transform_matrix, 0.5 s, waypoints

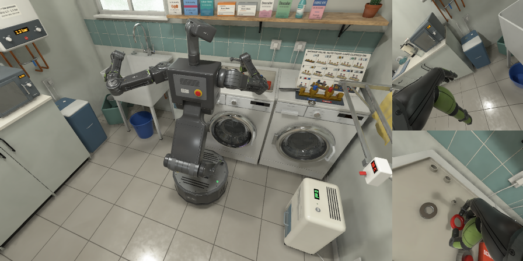R 606 -197 911, 0 1 -100, 100 1 0, 20, tips 17 23 106, 17 72 107, 7 45 63, -10 42 56, -22 41 51. L 77 699 1017, 0 -1 -100, 24 -97 1, 96, tips 15 12 123, 21 -106 124, 4 -106 125, -13 -107 122, -28 -104 102. Base. Camera -944 -394 1700, 67 29 -68, 35 -94 -5
right matrix: -0.007 1.000 0.003 0.606 1.000 0.007 0.008 -0.197 0.008 0.003 -1.000 0.911; gripper: 0.020; thumb: 0.017 0.023 0.106; index: 0.017 0.072 0.107; middle: 0.007 0.045 0.063; ring: -0.010 0.042 0.056; little: -0.022 0.041 0.051
left matrix: 0.971 0.241 0.002 0.077 0.241 -0.970 -0.009 0.699 0.000 0.009 -1.000 1.017; gripper: 0.096; thumb: 0.015 0.012 0.123; index: 0.021 -0.106 0.124; middle: 0.004 -0.106 0.125; ring: -0.013 -0.107 0.122; little: -0.028 -0.104 0.102
base: 0.000 0.000 0.000

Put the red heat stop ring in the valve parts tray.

right matrix: -0.007 1.000 0.003 0.592 1.000 0.007 0.008 -0.195 0.008 0.003 -1.000 0.856; gripper: 0.005; thumb: 0.017 0.026 0.105; index: 0.018 0.067 0.106; middle: 0.007 0.044 0.064; little: -0.021 0.041 0.051
left matrix: 0.971 0.241 0.003 0.076 0.241 -0.970 -0.008 0.698 0.001 0.009 -1.000 1.018
base: 0.000 0.001 0.000
